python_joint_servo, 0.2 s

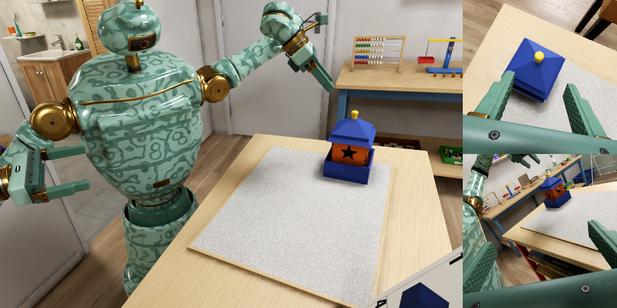R joints 30 53 11 126 -68 80 -57, 426 -198 225, 6 100 -7, 98 -7 -20, 110. L joints 8 111 43 125 -143 131 41, 471 434 282, 42 49 -77, 76 -65 0, 60. Torso joints 148. Base. Camera 1069 -153 533, -79 37 -49, 47 88 -8
right.servo_j([0.517, 0.926, 0.192, 2.206, -1.192, 1.403, -0.990])
right.gripper.move(0.110)
left.servo_j([0.131, 1.941, 0.753, 2.174, -2.496, 2.280, 0.720])
left.gripper.move(0.060)
torso.move(0.148)
base.move(0.000, 0.000, 0.000)

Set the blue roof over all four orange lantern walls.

finish()
